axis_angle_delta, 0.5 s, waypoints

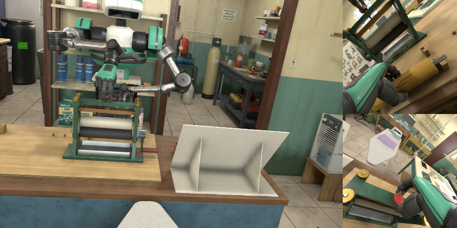R 576 -2 282, 1 -1 -100, 98 -18 1, 25, tips 11 27 124, 24 66 125, 6 67 125, -10 43 56, -22 42 51. L 338 34 46, 14 -1 -99, -99 0 -14, 41, tips 15 -18 124, 21 -74 125, 4 -74 125, -12 -74 122, -28 -72 109. Base. Camera 1789 88 630, -94 14 -31, 11 99 12

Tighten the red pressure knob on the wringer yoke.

right position: 0.0 -0.1 0.2; rotation: 0.01 0.00 -1.00 15.3; gripper: 1.0; thumb: 1.1 2.6 -0.9; index: -0.2 -1.2 -0.4; middle: 0.0 -1.3 -0.5; ring: 0.0 0.0 0.0; little: 0.0 0.0 0.0
left position: 0.1 0.0 0.1; rotation: 0.19 0.22 0.96 0.4; gripper: 2.6; thumb: 0.3 -3.4 -1.0; index: 0.0 1.7 -0.4; middle: 0.0 0.8 -0.2; ring: 0.0 0.5 -0.1; little: 0.0 0.1 0.0
base: 0.0 0.0 0.0
